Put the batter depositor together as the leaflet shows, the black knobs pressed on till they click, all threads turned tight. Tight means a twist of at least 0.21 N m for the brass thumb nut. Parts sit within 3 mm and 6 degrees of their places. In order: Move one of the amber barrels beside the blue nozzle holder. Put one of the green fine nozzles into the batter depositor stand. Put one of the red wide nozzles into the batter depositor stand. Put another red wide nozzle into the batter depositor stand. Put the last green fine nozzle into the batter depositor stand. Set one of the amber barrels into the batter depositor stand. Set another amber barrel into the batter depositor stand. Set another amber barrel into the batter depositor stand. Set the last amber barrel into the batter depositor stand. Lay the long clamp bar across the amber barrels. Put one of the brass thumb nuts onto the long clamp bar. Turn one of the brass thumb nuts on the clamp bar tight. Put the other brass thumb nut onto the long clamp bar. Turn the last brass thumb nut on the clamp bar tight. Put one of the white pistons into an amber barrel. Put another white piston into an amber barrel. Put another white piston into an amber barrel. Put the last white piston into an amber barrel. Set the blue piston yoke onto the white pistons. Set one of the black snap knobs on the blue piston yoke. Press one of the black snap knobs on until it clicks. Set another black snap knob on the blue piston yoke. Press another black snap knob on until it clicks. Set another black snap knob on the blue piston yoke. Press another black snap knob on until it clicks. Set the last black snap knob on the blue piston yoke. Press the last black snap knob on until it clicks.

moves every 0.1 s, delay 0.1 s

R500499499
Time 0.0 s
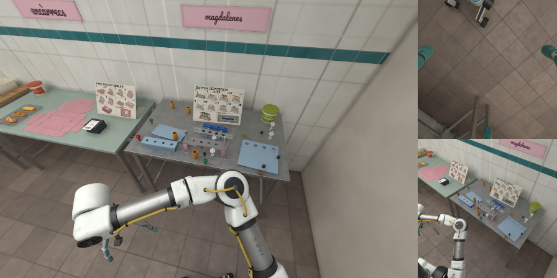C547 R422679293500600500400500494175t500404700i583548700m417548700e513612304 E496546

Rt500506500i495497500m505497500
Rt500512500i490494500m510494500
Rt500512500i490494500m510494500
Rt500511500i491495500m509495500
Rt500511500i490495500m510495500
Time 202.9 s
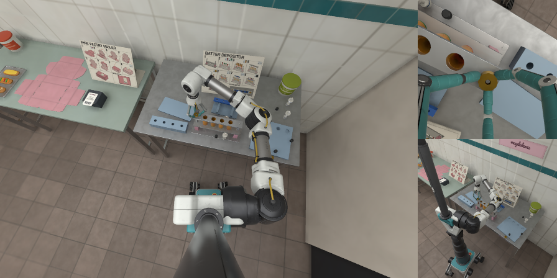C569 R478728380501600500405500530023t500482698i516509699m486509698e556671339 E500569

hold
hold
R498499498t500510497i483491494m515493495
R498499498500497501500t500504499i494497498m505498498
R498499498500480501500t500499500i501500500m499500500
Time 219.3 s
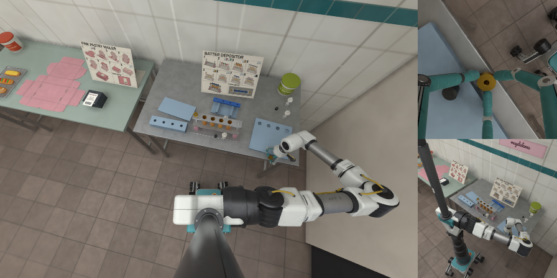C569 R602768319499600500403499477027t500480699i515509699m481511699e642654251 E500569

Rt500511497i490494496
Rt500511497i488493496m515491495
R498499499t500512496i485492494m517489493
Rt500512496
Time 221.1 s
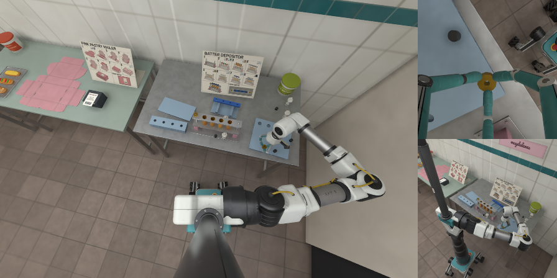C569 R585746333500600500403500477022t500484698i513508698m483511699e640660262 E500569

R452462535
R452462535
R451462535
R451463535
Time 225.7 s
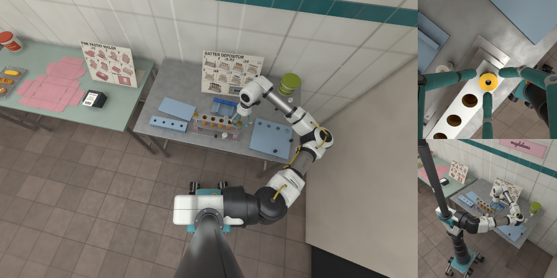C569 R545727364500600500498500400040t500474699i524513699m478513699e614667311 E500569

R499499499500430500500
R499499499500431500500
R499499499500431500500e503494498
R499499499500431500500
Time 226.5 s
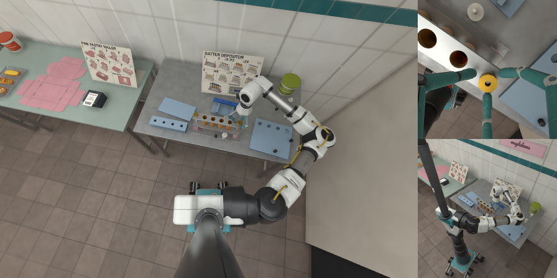C569 R545727364500600500600500497039t500474699i523513699m477513699e615664311 E500569

R499499499500431500500
R498498499500431500500
R498498499500431500500
R499498499500430500500
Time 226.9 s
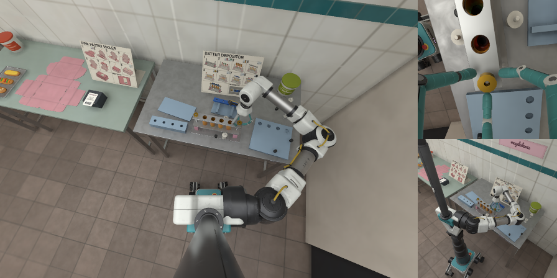C569 R545727364500600500573500568039t500474699i523513699m477513699e615664311 E500569

R499499499500430500500
R499499499500431500500t500502500i498499500m502499500
R499499498500431500500t500505500i496498500m504498500
R499499498500434500500i496498500e503495498
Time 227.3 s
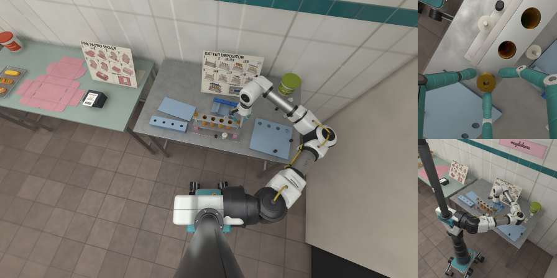C569 R545727364500600500504500600039t500475699i522513699m478513699e615663311 E500569

R499499499500453500500t500505500i496497500m504498500
R499499499500479500500t500502499i497498499m503498499
R498499500500514500500t500512496i485491494m515491495
R498499499500543500500t500520493i476486490m524486490
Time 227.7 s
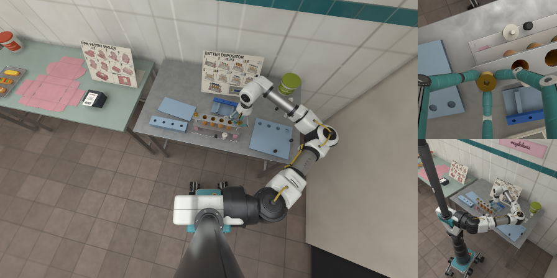C569 R545726364500600500449500586028t500479699i517510699m482510699e615661311 E500569

R498498499500562500500t500518494i480489492m520488492
R498498499500571500500t500520493i476487490m524487490
R498498499500573500500t500523492i473485488m527485488
R498498499500574500500t500525490i470482485m531483485
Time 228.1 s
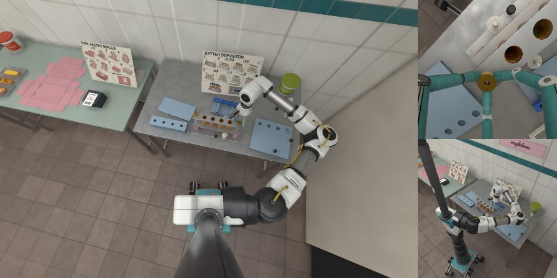C569 R545727364500600500503500600023t500482698i515508698m484509698e615662311 E500569

R498498499500574500500t500528489i467480483m534481483
R498498499500574500500t500527489
R498498500501574500500i466479482m535480482e500501499
R498498500501574500500
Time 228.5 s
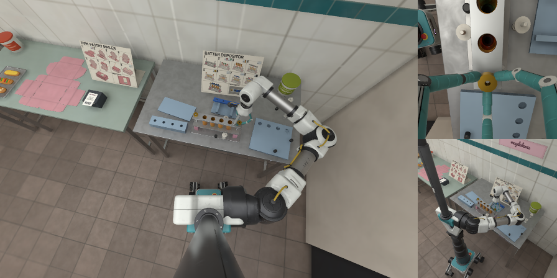C569 R545727364500600499576501565022t500483698i515509698m485509698e615664311 E500569

R498498500500574500500t500527489i465478481
R498498500500574500500t500528489i464478481m537479481
R498498500500574500500
R498498499500574500500
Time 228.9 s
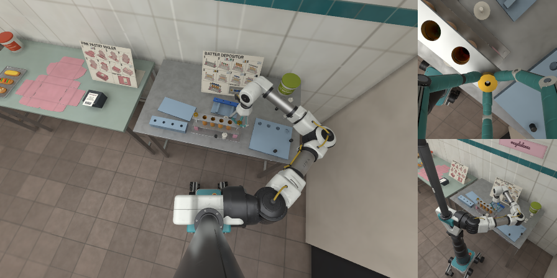C569 R545727364500600500599500488022t500483697i515509698m485509698e615665311 E500569

R498498499500574500500
R498498499500574500500
R498498499500574500500t500526490i465478482m535480482e502501498
R498498499500574500500
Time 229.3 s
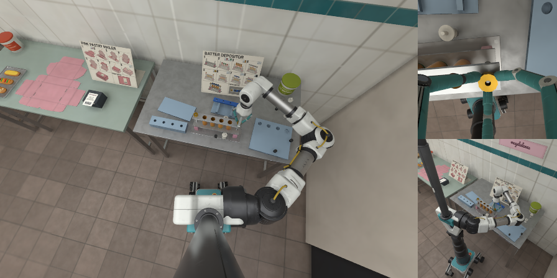C569 R545727364500600500559500419022t500483697i515509698m485509698e614666311 E500569

R498498499500574500500
R499498499500574500500i464480482m533480483
R499498499500574500500
R499498499500574500500
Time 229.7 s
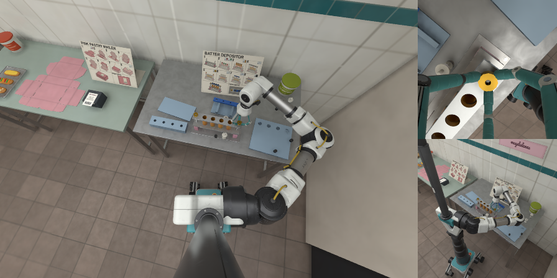C569 R544727364500600500480500402022t500483697i517508698m487510698e614667311 E500569

R498498499500574499500t500523492i467484485m528481486
R498498499500574499500t500517495i473488489m521486491
R498498499500574500500
R498498499500574500500t500521493i470485487m525484488
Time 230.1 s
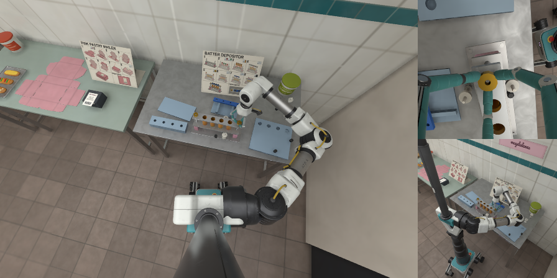C569 R545727364500600500414500449023t500482698i516508698m486509698e614668311 E500569

R498498499500574500500t500524491i468484485m528483486
R498498499500570500500t500526490i465483483m531482484
R498498499500551500500i466483483m530482485e501502498
hold
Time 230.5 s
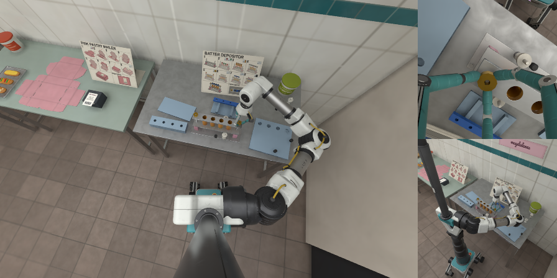C569 R545727364500600500404500528022t500482698i516508698m486508698e613670311 E500569

Rt500525491i466483484m530483485
hold
hold
hold
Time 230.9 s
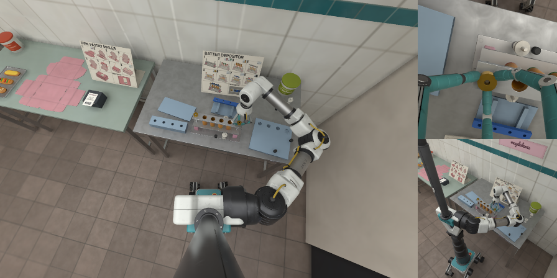C569 R545727364500600500414500551022t500482698i515508698m485508698e613671311 E500569

R498498498501500500500t500513496i482491493m516491494
R497497498501497500500t500499500i500500501m500500501
R497497498501478499500i501500500m499500500
R498497498500455499500t500499500i501501500m499501500
R498498499500437499500t500499499i502501499m500501499
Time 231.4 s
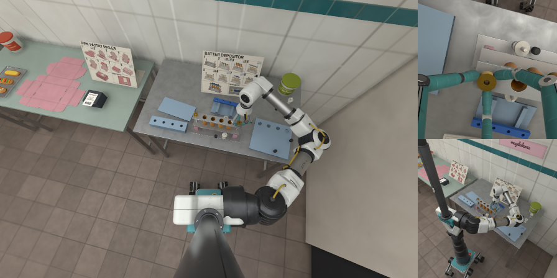C569 R544727364500600501411500546026t500479699i516509699m483508699e613671311 E500569

R499499499500430500500t500498500i502501500m499502500
R499499499500427500500t500498500i502501500m498501500
R499499499500427500500
R499499499500426499500i502501500m498501500
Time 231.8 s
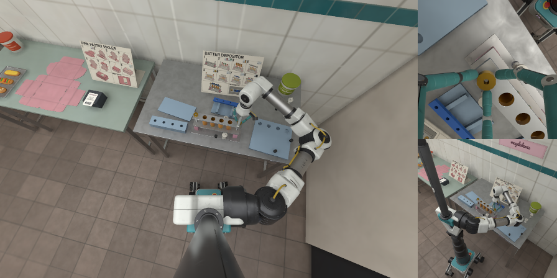C569 R544727364500600500403500475031t500477698i518510698m482510699e614669311 E500569

R499499499500426499500t500499500i503502500m498502500
R499499499500426499500t500498501i503502501m497502501e504493498
R499499499500426499500
R499499499500427500500i501501501
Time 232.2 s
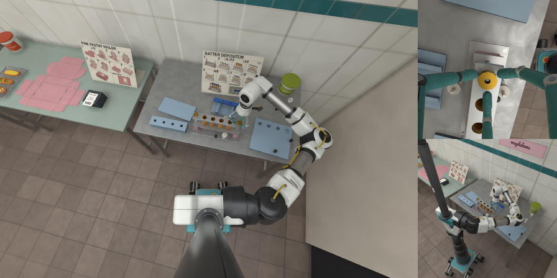C569 R545727364500600500453500412036t500475699i521512699m479512699e614668311 E500569

R499498499500426500500
R499499498500426500500
R500499499500426500500
R499499499500426499500m499501500
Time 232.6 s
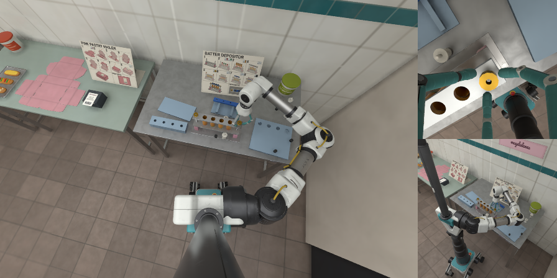C569 R545727364500600500533500406039t500474699i523513699m478512700e615666311 E500569

R499499499500427499500
R499498499500426500500
R499498499500426500500
R499498499500426500500
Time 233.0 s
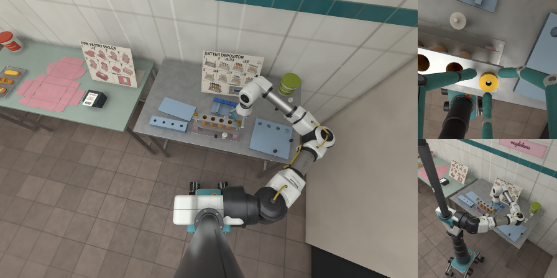C569 R545727364500600500592500461039t500474699i523513699m477513700e615665311 E500569

R499499499500426500500e503494498
R499499499500426500500
R499499499500427500500
R499498498500427500500
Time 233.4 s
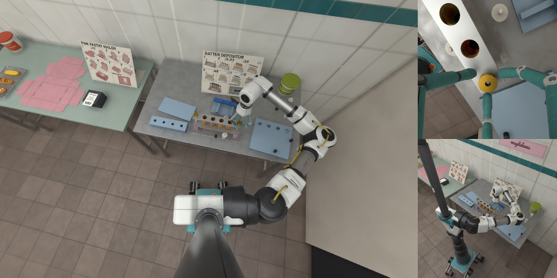C569 R545727364500600500591500541039t500474699i523513699m477513700e615663311 E500569

R499499498500426499500
R499499499500426499500
R498499499500426499500t500502500i498499500m503498500
R498499499500426500500t500505500i496498500m505497500
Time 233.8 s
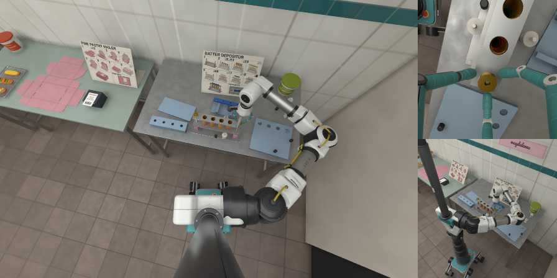C569 R545727364500600500531499595039t500474699i523513699m477513700e615662311 E500569

R498499499500430500500i496498500
R499499499500450500500t500505500i496498500m504498500
R499498499500477500500t500506498i492495497m509495497
R499498499500514500500t500518494i477487491m524486490
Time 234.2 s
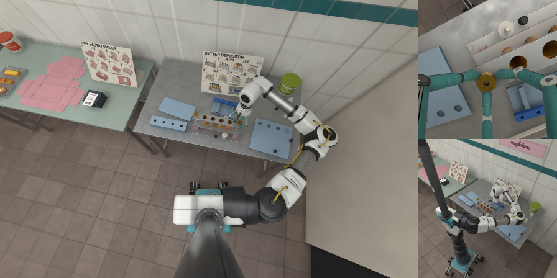C569 R545727364500600500457500590029t500479699i518510699m481511700e615662311 E500569

R499498499500543500500t500520492i476486489m527485488
R498498499500562500500t500517494i480489492m522486491e501500499
R498498499500570500500t500515495i482490493m519486492
R498498499500572500500
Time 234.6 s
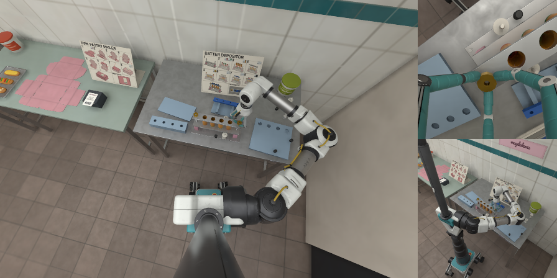C569 R545727364500600500486500599023t500482698i515508698m485511699e615662311 E500569

R498498499500573500500m519485492
R498498498500573500500t500515495i481489492m520484491
R498498498500574500500t500518494i478487491m523483490
R498498498500574500500t500520493i476485489m526481488
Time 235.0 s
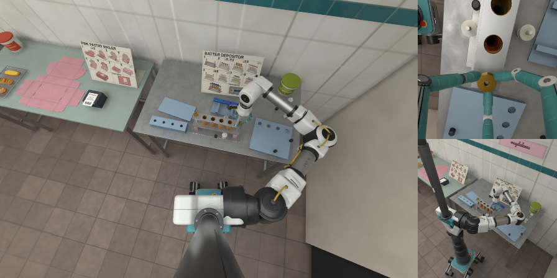C569 R545727364500600500562500578023t500482698i514509698m484510699e615663311 E500569

R498498498500574500500t500521492i474484488m527480486
R498498498501573500500t500520492i475484488m526480487e502501498
R498498498501573500500t500519493i475485489
R497498498501573500500t500520493i474484488m527479487
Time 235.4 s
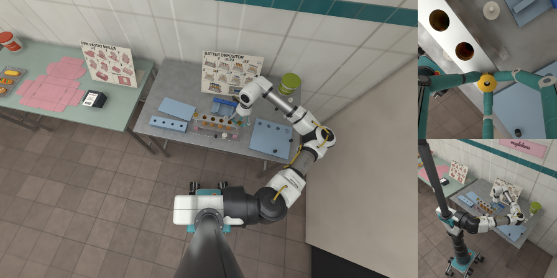C569 R545727364500600500600500507022t500483698i514509698m485510699e614664311 E500569

R497498498500574501500t500522492i471482486m529478485
R497498498500574501500
R497498498500574501500m528477485
R497498499500573500500i471483486m527477486
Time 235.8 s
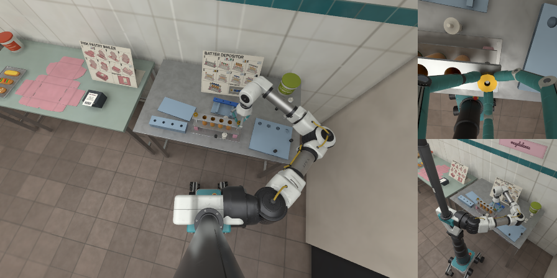C569 R545727364500600500573500432022t500483698i515509698m485511698e614665311 E500569

R497498499500573500500
R497498499500573500500
R497498499501574500500
R497498499501574500500e501502498
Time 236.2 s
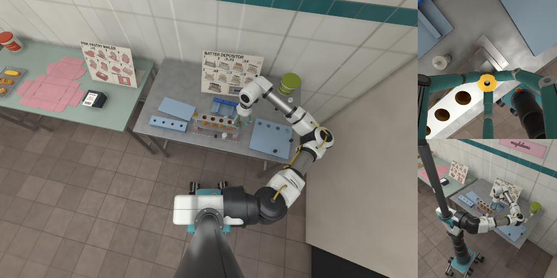C569 R545727364500600500500500400022t500483698i515509698m485510698e614667311 E500569

R497498499501573500500
R497498500500573500500
R497498500500573501500t500524491m527477485
R498498500500574500500i470483485m528476485
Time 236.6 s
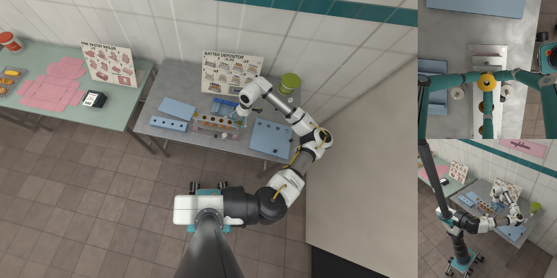C569 R544727364500600500427500432022t500482698i515508698m485509698e614668311 E500569

R498498500501574500500
R498498500501574500500t500526490i468482485m529476484
R498498500501570500500t500527490i468482484m530476483
R499498500500551500500m531476483
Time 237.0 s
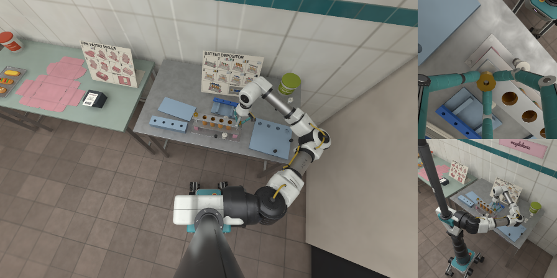C569 R544727364500600500400500508022t500481698i514508698m485508698e613670311 E500569

hold
R499498499500511500500
hold
Ri470481485m531476483
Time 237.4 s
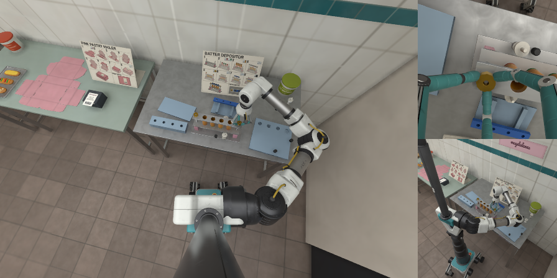C569 R544727364500600500413500550022t500481698i513508698m485508698e613671311 E500569

Rt500519494i479486490m522481489
Rt500510497i489493496m511490495
R500497500500501500500t500501500i499500500m501500500
R501497500500489500500t500499500i500501500m500501500e503496498
R501498500500467500500i501501500m499501500
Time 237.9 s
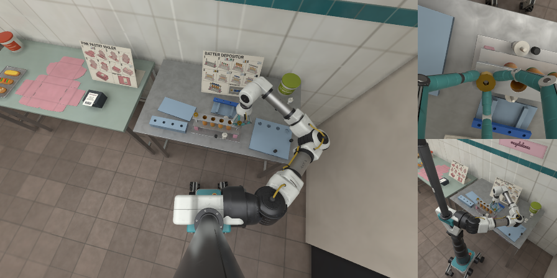C569 R545727364500600500414500551025t500480699i515509698m483509699e614671311 E500569

R500498499500445500500t500499499i500500499
R499499499500433500500t500498500i501500499m498501500
R499499499500428500500t500497500m497501500
R499499499500427499500t500498500m498501500
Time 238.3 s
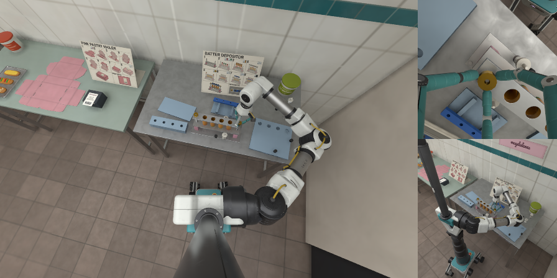C569 R545727364500600500400500495030t500478698i517511698m482510699e614670311 E500569

R499499499500426499500t500501500
R499499499500426500500i500499500
R499499499500426500500t500501500
R499499498500426500500e504492498
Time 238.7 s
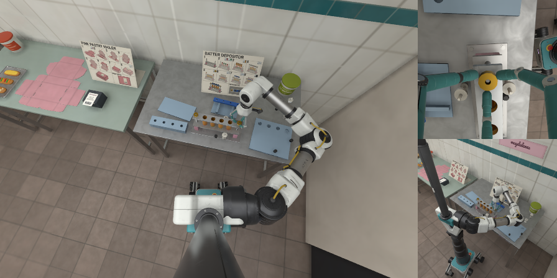C569 R545727364500600500436500423031t500478698i518511698m480511699e614668311 E500569

R499499498500426500500
R499498499500426500500
R499498499500426500500i501500500m499501500
R499499499500427500500t500498501i503502501m498502500
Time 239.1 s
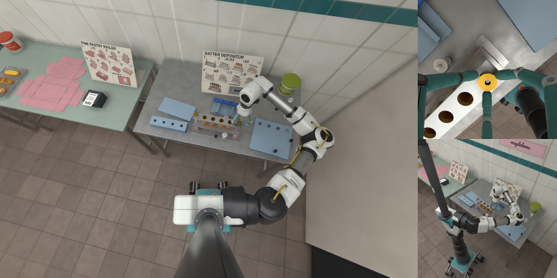C569 R545727364500600500513500401031t500478698i518510698m480511699e615666311 E500569

R499499499500427500500
R499499499500426500500t500498501
R499498499500426500500t500498500i502501500m499501500
R499498499500426500500
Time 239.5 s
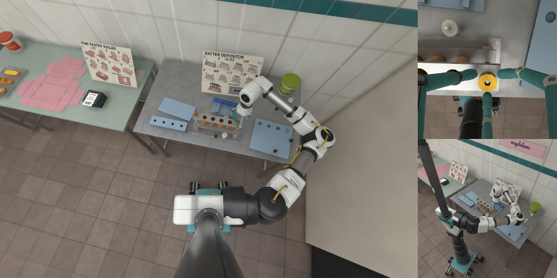C569 R545727364500600500582500443036t500476699i521512699m478513699e615665311 E500569

R499499499500426500500t500499500i501501500
R498499499500426500500i501500501
R498499499500426500500
R499499499500426500500
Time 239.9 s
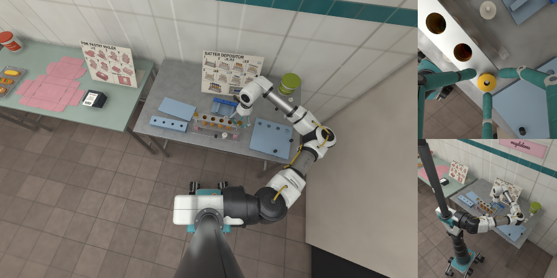C569 R545727364500600500598500522039t500474699i523513699m478513699e615664311 E500569

R499499498500426500500e504494497
R499499498500426500500m500500501
R499498499500426500500
R499499499500427500500
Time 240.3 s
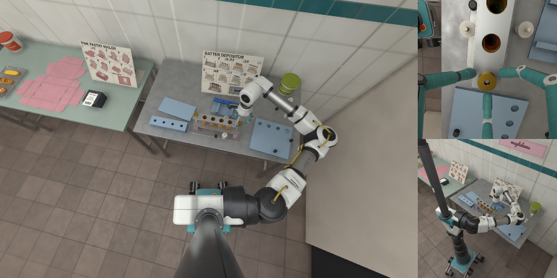C569 R545727364500600500550500587040t500474699i523513700m477513700e615663311 E500569

R499499499500427500500t500504500i495498500m504497500
R499499499500426500500m505497500
R498498499500439500500t500504501i495497500m505497500
R498498499500462499500t500500501i499499500m501499500
